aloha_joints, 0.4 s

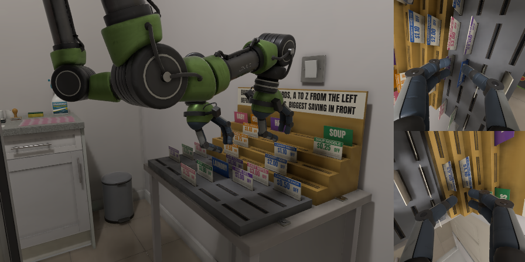R joints -7 10 97 11 -111 10, 587 -131 149, 56 14 -82, 83 -9 55, 20, tips 0 -13 146, 12 24 146, -12 24 146. L joints -32 1 102 13 -103 34, 469 -26 109, 54 -15 -83, -84 -9 -53, 20, tips 0 12 145, 12 -25 146, -12 -25 146. Torso joints 791. Base. Camera 23 -637 305, 50 84 -20, 86 -51 -1
[-0.564, 0.016, 1.772, 0.224, -1.799, 0.600, 0.16, 0.000, 0.012, 0.145, 0.012, -0.025, 0.146, -0.012, -0.025, 0.146, -0.118, 0.176, 1.691, 0.193, -1.945, 0.170, 0.16, 0.000, -0.013, 0.146, 0.012, 0.024, 0.146, -0.012, 0.024, 0.146, 0.791, 0.000, 0.000, 0.000]

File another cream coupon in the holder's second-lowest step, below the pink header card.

[-0.607, -0.226, 1.948, 0.227, -1.734, 0.629, 0.16, 0.000, 0.012, 0.146, 0.012, -0.025, 0.146, -0.012, -0.024, 0.146, -0.239, -0.034, 1.777, 0.208, -1.828, 0.275, 0.16, 0.000, -0.013, 0.146, 0.012, 0.024, 0.146, -0.012, 0.025, 0.147, 0.791, 0.000, 0.000, 0.000]
